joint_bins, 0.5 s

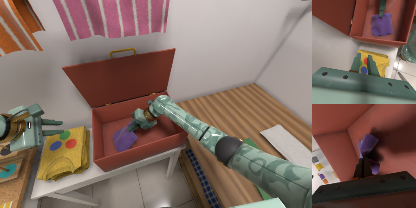R joints 43 8 -46 70 92 -79 50, 489 57 82, -4 72 -69, 3 -69 -72, 3. L joints 98 82 -105 133 79 -58 -10, 432 286 246, 48 -27 -84, -88 -16 -45, 20. Torso joints 327. Base. Head -9 49. Camera 148 -12 640, 65 -10 -75, -15 -99 0

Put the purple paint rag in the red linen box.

130 137 125 121 125 122 127 1 128 128 128 128 128 128 128 46 128 128 128 128 128 128
